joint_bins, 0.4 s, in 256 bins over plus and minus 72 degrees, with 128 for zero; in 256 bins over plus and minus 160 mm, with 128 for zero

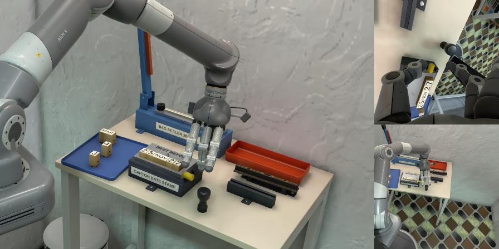R joints -30 58 -44 81 2 84 103, 628 -22 111, -28 -20 -94, -75 -57 34, 43, tips 0 -34 176, 30 125 157, 0 33 178, -30 123 159. Torso joints 864. Base. Camera -292 -956 903, 60 66 -46, 76 -64 7

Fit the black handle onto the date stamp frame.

130 107 139 156 132 84 88 73 128 128 128 128 128 128 128 128 128 128 128 128 128 128 128 128
